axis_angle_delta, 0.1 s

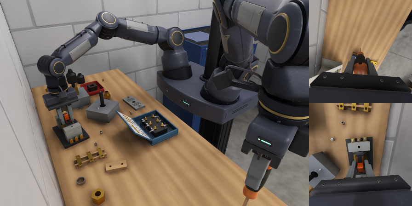R 652 -121 924, 0 4 -100, 100 6 0, 24. L 488 539 1144, 0 0 -100, -98 -21 0, 32. Base. Camera 762 628 1425, -49 -69 -53, -81 58 0

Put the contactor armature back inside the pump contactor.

right position: 0.0 0.2 -0.4; rotation: -1.00 -0.01 0.00 1.8; gripper: 1.5
left position: 0.0 0.0 0.0; gripper: 0.0
base: 0.0 0.0 0.0
